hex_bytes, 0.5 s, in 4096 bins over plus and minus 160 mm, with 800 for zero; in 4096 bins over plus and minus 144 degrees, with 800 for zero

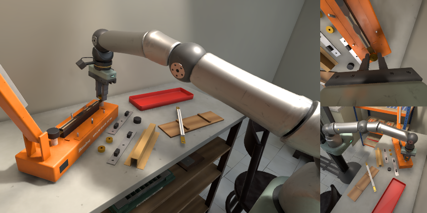R -194 361 752, -4 100 3, -80 -5 60, 24. Base. Camera 465, 6 45 89, 99 -13 0

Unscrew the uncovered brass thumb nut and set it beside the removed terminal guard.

8058007E37FE8045E5FF5800800800
